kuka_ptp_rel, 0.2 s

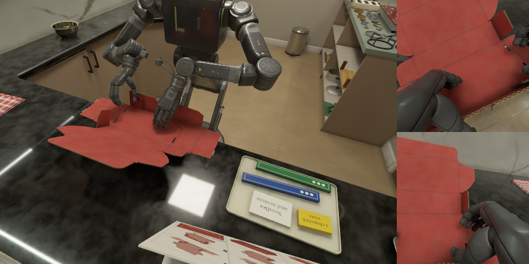R joints 35 32 -46 125 9 -89 86, 476 -107 62, 29 35 -89, 90 -42 12, 47, tips 16 17 124, 21 80 125, 4 79 125, -13 80 122, -27 82 109. L joints 68 36 -79 113 47 -72 84, 450 40 31, -15 -30 -94, -99 1 15, 96, tips 15 14 122, 21 -106 124, 4 -106 125, -13 -108 121, -28 -104 102. Torso joints 291. Base. Camera 1055 417 621, -67 -23 -71, -37 93 4

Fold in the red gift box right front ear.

R: PTP_REL {A1 -0.13, A2 2.66, A3 1.58, A4 -0.44, A5 1.97, A6 3.02, A7 -1.67}
R: GRIP(60.7)
R: SET_thumb({thumb_x -0.5, thumb_y -6.8, thumb_z 0.0})
R: SET_index({index_x 0.0, index_y 3.6, index_z 0.0})
R: SET_middle({middle_x 0.0, middle_y 4.3, middle_z 0.0})
R: SET_ring({ring_x 0.0, ring_y 5.0, ring_z -0.1})
R: SET_little({little_x 0.1, little_y 4.0, little_z 0.0})
L: SET_thumb({thumb_x 0.4, thumb_y -1.0, thumb_z 0.3})
L: SET_ring({ring_x 0.0, ring_y 1.0, ring_z 0.8})
